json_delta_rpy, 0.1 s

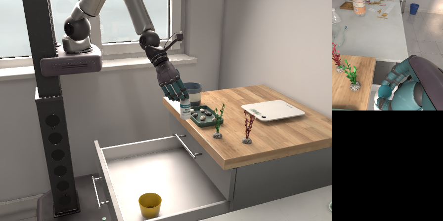R 370 -504 429, 49 -13 -86, -26 -97 0, 19, tips 16 27 125, 21 61 126, 4 62 125, -12 56 122, -27 58 110. Camera -48 -1461 823, 31 86 -40, 94 -34 0

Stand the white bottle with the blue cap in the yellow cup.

{"arm": {"position": {"x": -20.2, "y": -10.3, "z": -7.1}, "rotation": {"roll": 0.0, "pitch": 0.0, "yaw": -1.2}, "grip": 0.05}}
